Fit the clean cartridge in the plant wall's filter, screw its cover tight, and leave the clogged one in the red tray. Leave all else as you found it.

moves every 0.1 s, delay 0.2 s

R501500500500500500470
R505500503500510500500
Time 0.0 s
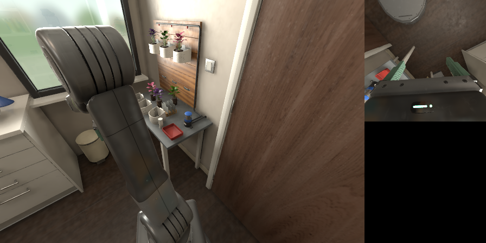C538 R417618370500600500402500482110e463512306

R510502509500526500500
R520505519500537500500
R532507531500541500500
R540508539500540500500
R544510543500538500500
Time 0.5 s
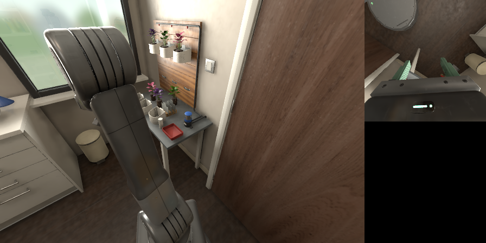C538 R423620377500600500403500524080e463513308

R546511545501537500500
R547511546501536500500
R546510546501536500500
R546510545500536499500
R546510545500536499500
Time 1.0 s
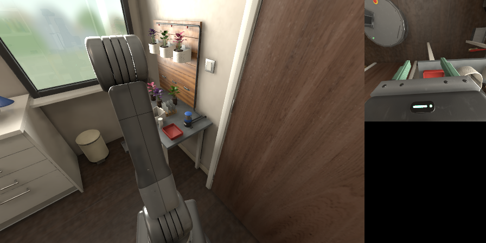C538 R448626401499600500443500582080e466517323

R546511545501536500500
R546511545501537500500
R546510545501537499500
R545510545501535499500
R545510545501535500500
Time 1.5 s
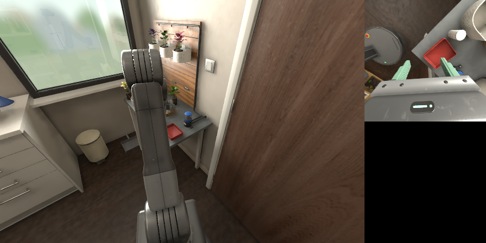C538 R473632425499600499510501599080e473526343

R545510545500535500500
R545511545500535499500
R543510543501537499500
R540509540501540500500
R532507531501540500500
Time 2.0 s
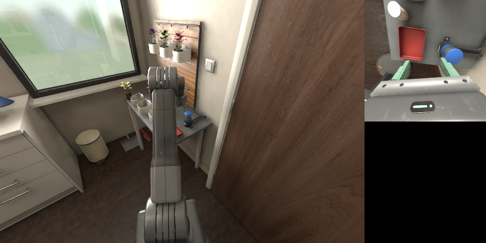C538 R498638450500600499571501571080e483543363

R521505521500538499500
R511501510501528499500
R503500503501512500500
hold
hold
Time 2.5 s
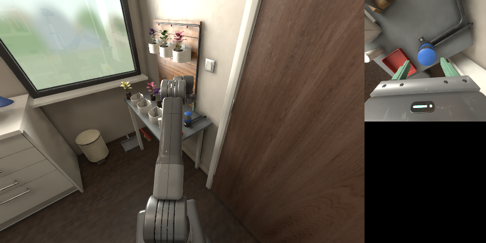C538 R512641462500600500599500515080e491559375

R499499499500500499500
hold
R500503499
R503518501
R504532502500501500490
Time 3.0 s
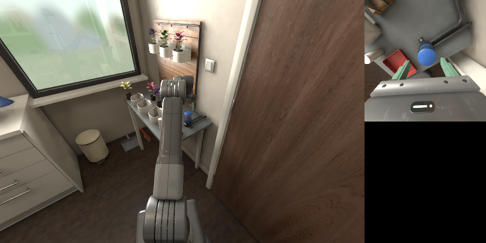C538 R512641463500600500599500515080e491559375

R503536501
R501531499
R500520499
R499509499
hold
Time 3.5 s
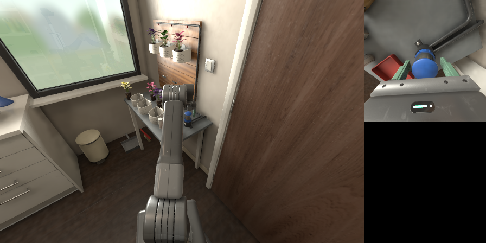C538 R513657463500600500599500514071e492566379

hold
R500499499500500500478
R500499499
hold
hold
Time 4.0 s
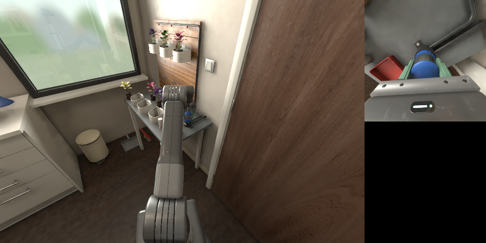C538 R513659463500600500599500514056e492567379

hold
R500499499500500500490
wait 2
R500499499500475500500
R500499499500450500500
R500499499500441500500
R500499499500440500500
R500499499500441500500
R500499499500441500500
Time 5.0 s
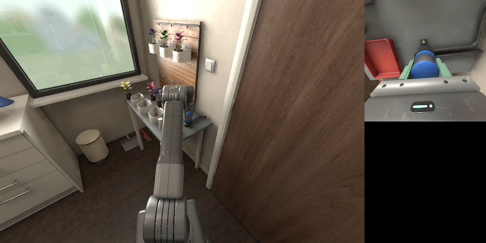C538 R513659463500600500574500567056e492567379

R500499499500441500500
R500499499500441500500
R500499499500441500500
R500499499500441500500
R500499499500441500500
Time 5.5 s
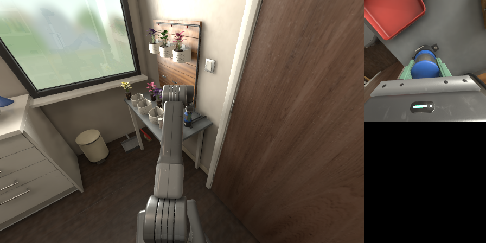C538 R513659463500600500472500596056e492566379

R500499500500441500500
R500499500500441500500
R500499500500441500500
R500499500500441500500
R500499500500441500500
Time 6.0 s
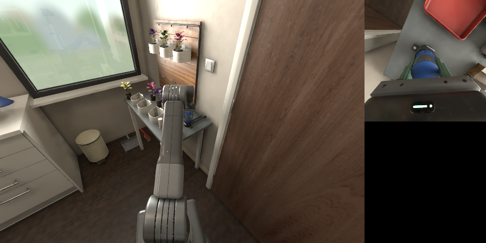C538 R513658463500600500401500516056e492566379

R500499500500441500500
R500499500500441500500
R500499500500441500500
R500499499500441500500
R500499499500441500500
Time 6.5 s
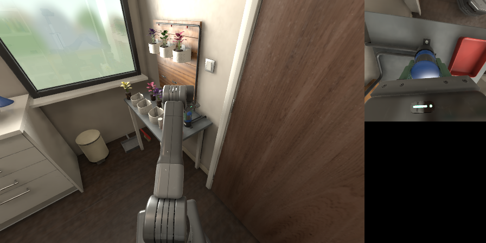C538 R513658463500600500443500418056e492567379

R500499499500441500500
R499499499500441500500
R499499499500441500500
R499499499500440500500
R500499499500445500510
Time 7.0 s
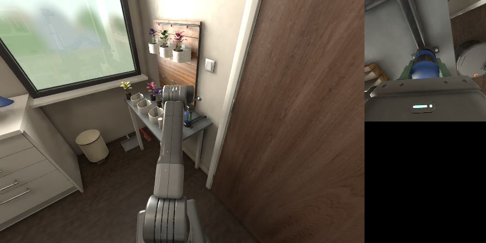C538 R513658463500600500549500413056e492567379

R500499499500466500509
R500499499500488500500
hold
hold
hold
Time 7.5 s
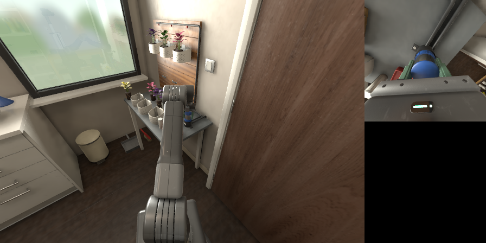C538 R513658463500600500596500471056e492567379

hold
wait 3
R499498498
hold
hold
hold
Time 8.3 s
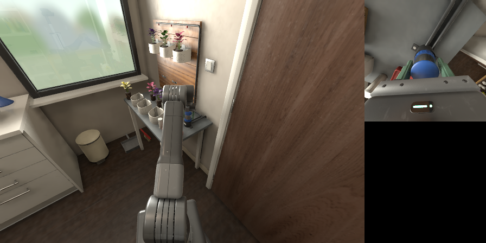C538 R513658463500600499595500470065e492567379

R499499499501525500500
R499499499501549500500
R500499499500557500500
R500499499500559500500
R499499499500559500500
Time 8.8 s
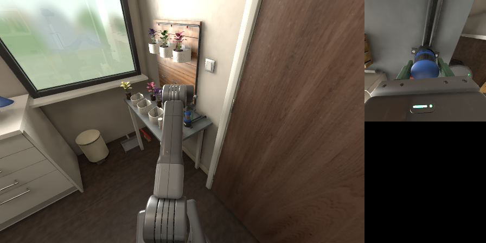C538 R513658463500600500571500430065e492566379

R499499499500559500500
R500499499500559500500
R500499499500558500500
R500499499500558500500
R499499499500559500500
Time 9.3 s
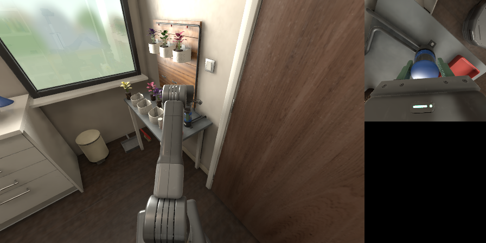C538 R513658463500600500468500405065e492566379

R499499499500559500500
R499499498500558500500
R500499498500558500500
R500499499500559500500
R500499499500559500500
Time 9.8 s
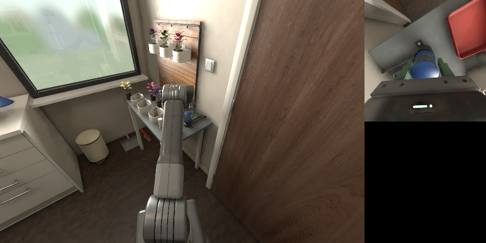C538 R513658463500600500401500487065e492566379

R499499499500559500500
R499499499500559500500
R499499499500558500500
R500499499500558500500
R500499499500555500483
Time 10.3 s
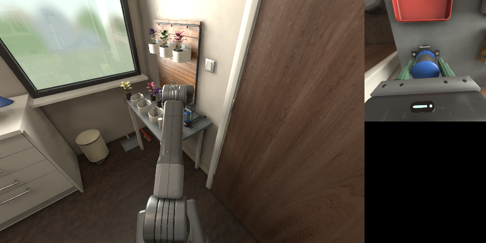C538 R513658463500600500445500584065e492566379

R500499499500534500500
R499499499501512500500
hold
hold
hold
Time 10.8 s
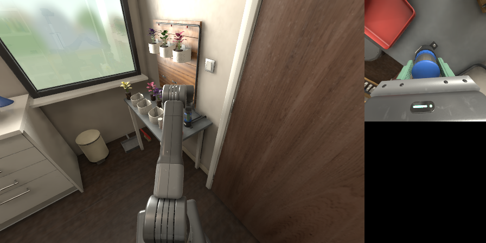C538 R513658463500600500506500600060e492566379

R500499498500495500500
R500499498500475500500
R500498498500453500500
R500498498500443500500
R500498498500440500500
